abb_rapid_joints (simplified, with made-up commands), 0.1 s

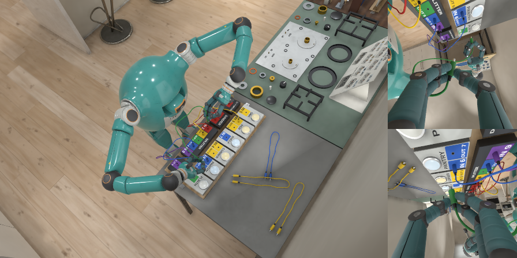R joints 59 77 -27 103 128 -71 -140, 467 -185 153, 0 79 -61, -100 6 8, 2, tips 0 -10 144, 12 12 147, -12 6 145. L joints 123 74 -86 114 -25 44 20, 397 -9 275, -14 -82 -55, 93 -30 22, 3, tips 0 10 145, 12 -9 146, -12 -11 146. Torso joints 442. Base. Camera 916 -516 1475, -39 30 -87, 77 62 -13
T_ROB_R: MoveAbsJ [58.7,76.7,-26.8,103.0,127.7,-71.2,-140.3], v10, fine, tool0;
T_ROB_R: g_MoveTo 2.0;
T_ROB_R: Set_thumb [0.0,-10.2,144.3];
T_ROB_R: Set_index [11.5,12.3,146.6];
T_ROB_R: Set_middle [-11.5,5.6,145.4];
T_ROB_L: MoveAbsJ [123.2,73.7,-86.3,113.8,-24.9,44.3,20.1], v10, fine, tool0;
T_ROB_L: g_MoveTo 3.0;
T_ROB_L: Set_thumb [0.0,9.8,145.1];
T_ROB_L: Set_index [11.5,-9.5,146.0];
T_ROB_L: Set_middle [-11.5,-11.2,145.7];
Set_torso [441.6];
Set_base [0.0,0.0,0.0];

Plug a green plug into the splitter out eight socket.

T_ROB_R: MoveAbsJ [58.4,77.0,-25.9,97.1,131.0,-80.1,-148.1], v300, fine, tool0;
T_ROB_R: g_MoveTo 0.0;
T_ROB_R: Set_thumb [0.0,-1.2,140.5];
T_ROB_R: Set_index [11.5,3.6,142.8];
T_ROB_R: Set_middle [-11.5,-0.4,142.7];
T_ROB_L: MoveAbsJ [120.9,67.4,-91.4,114.1,-22.7,44.1,22.5], v400, fine, tool0;
T_ROB_L: g_MoveTo 0.0;
T_ROB_L: Set_thumb [0.0,-3.6,138.9];
T_ROB_L: Set_index [11.5,2.6,140.8];
T_ROB_L: Set_middle [-11.5,2.4,139.7];
Set_torso [442.4];
